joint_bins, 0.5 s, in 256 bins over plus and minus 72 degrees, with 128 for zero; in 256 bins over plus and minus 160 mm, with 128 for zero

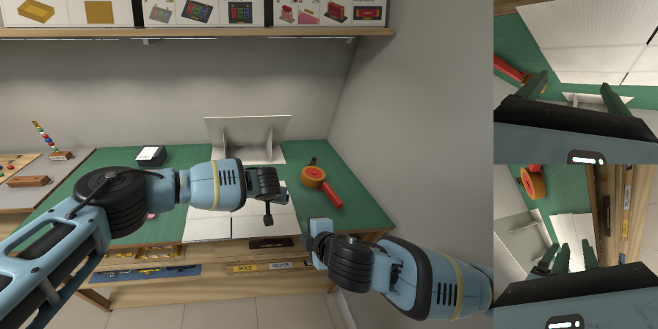R joints 57 52 -73 136 8 -84 -12, 428 -198 137, 74 1 -67, -67 -1 -74, 24. L joints 97 -2 -103 71 56 -60 68, 564 -110 126, 50 -19 -85, 33 94 -1, 99. Torso joints 489. Base. Camera 137 -5 624, 78 -4 -62, -6 -100 0

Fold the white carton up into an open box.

128 128 128 128 128 128 128 56 118 125 126 110 126 140 117 229 128 128 128 128
